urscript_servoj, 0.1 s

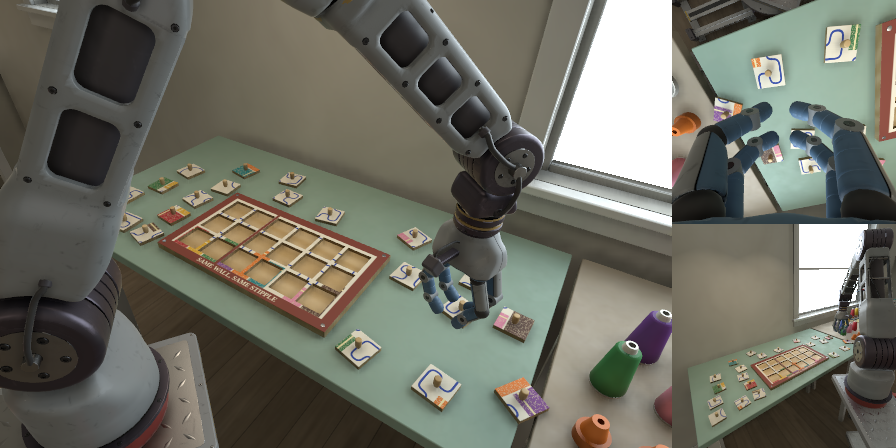R joints 99 24 110 0 46 -117, 208 -495 136, 1 1 -100, 95 30 1, 17, tips 18 -19 146, 18 14 145, -18 14 145, -18 -14 145. Torso joints 389. Base. Camera -123 -160 604, 74 -32 -59, -39 -92 1
servoj([1.7362, 0.4155, 1.9276, 0.0059, 0.8113, -2.0501])
rq_move(220)
set_thumb([0.018, -0.019, 0.146])
set_index([0.018, 0.014, 0.145])
set_middle([-0.018, 0.014, 0.145])
set_ring([-0.018, -0.014, 0.145])
set_torso([0.389])
set_base([0.000, 0.000, 0.0000])

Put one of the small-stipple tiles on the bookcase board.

servoj([1.8098, 0.5284, 1.7720, -0.0039, 0.8484, -1.9595])
rq_move(208)
set_thumb([0.018, -0.020, 0.146])
set_index([0.018, 0.020, 0.146])
set_middle([-0.018, 0.020, 0.146])
set_ring([-0.018, -0.020, 0.146])
set_base([0.000, 0.000, -0.0003])
